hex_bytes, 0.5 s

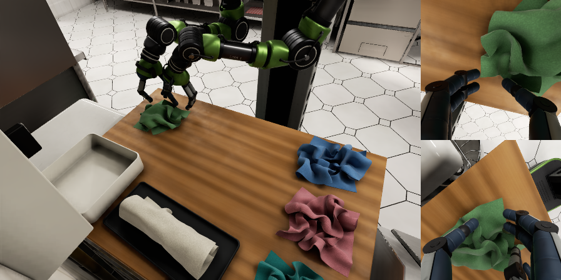R -242 551 769, 0 100 0, 86 0 52, 38, tips 0 -28 145, 12 27 147, -12 27 146. L -143 554 719, 2 100 -2, -94 2 34, 34, tips 0 26 146, 12 -25 147, -12 -25 146. Base. Camera 600, -5 72 69, 100 7 0

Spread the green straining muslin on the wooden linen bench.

8317F18BB7E0828800BDC8008217F08007E97FC8007E87FC7EF8298998017EA801BAE800800800800800800800800800800800800
